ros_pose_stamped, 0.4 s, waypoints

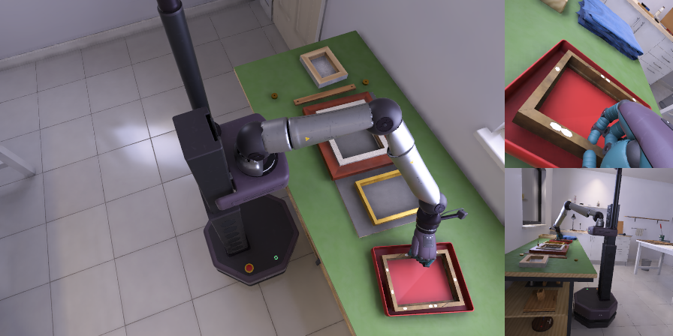R 491 -442 851, -1 -2 -100, -35 -94 2, 0, tips 17 38 105, 18 61 108, 6 46 63, -10 43 56, -22 42 51. Base. Camera -83 -459 1989, 12 43 -90, 94 -35 -4
pose: {position: {x: 0.4914, y: -0.4424, z: 0.8514}, orientation: {x: 0.984, y: -0.178, z: -0.002, w: 0.008}}
gripper: {position: 0.0000}
thumb: {thumb_x: 0.0169, thumb_y: 0.0383, thumb_z: 0.1050}
index: {index_x: 0.0183, index_y: 0.0609, index_z: 0.1084}
middle: {middle_x: 0.0065, middle_y: 0.0456, middle_z: 0.0627}
ring: {ring_x: -0.0101, ring_y: 0.0434, ring_z: 0.0555}
little: {little_x: -0.0218, little_y: 0.0418, little_z: 0.0507}
base: {forward: 0.0000, left: 0.0000, turn_left: 0.000}

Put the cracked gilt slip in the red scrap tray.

pose: {position: {x: 0.4905, y: -0.4471, z: 0.8421}, orientation: {x: 0.980, y: -0.178, z: 0.016, w: -0.092}}
thumb: {thumb_x: 0.0225, thumb_y: 0.0640, thumb_z: 0.0854}
index: {index_x: 0.0271, index_y: 0.0284, index_z: 0.0759}
middle: {middle_x: 0.0065, middle_y: 0.0448, middle_z: 0.0633}
ring: {ring_x: -0.0104, ring_y: 0.0428, ring_z: 0.0556}
little: {little_x: -0.0214, little_y: 0.0418, little_z: 0.0506}
base: {forward: -0.0001, left: -0.0001, turn_left: 0.000}
